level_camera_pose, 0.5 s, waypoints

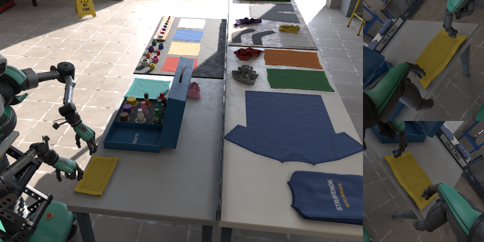R -511 1132 1134, -10 99 -3, 97 10 24, 64, tips 15 7 124, 24 86 125, 7 87 125, -10 40 66, -21 39 59. L -482 1130 1336, -10 99 5, -88 -11 46, 64, tips 15 -7 124, 24 -87 126, 6 -87 125, -10 -40 66, -21 -39 59. Base. Camera 2002, 0 58 81, 100 0 0
R372783534490599497597510524064t500500500i500500500m500500500r500500500l500500500 L380782584490599505412489546064t500500500i500500500m500500500r500500500l500500500 B500500500

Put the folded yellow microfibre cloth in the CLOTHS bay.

R381781542504600494567501574064 L403780573494600500452497588065r500500499
